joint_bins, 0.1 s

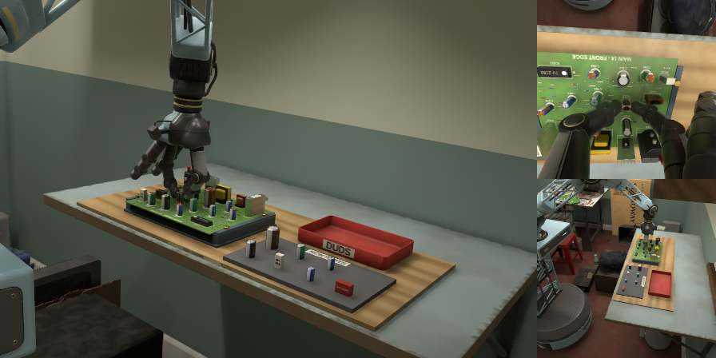R joints -10 49 30 89 -26 48 -47, 707 382 869, -1 5 -100, -10 99 5, 12, tips 0 -19 175, 30 119 162, 0 16 178, -30 119 162. Torso joints 478. Base. Camera -1 -534 1213, 71 66 -26, 69 -72 8

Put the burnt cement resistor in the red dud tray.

128 128 128 128 128 128 128 14 128 128 128 128 128 128 128 128 128 128 128 128 128 128 128 128
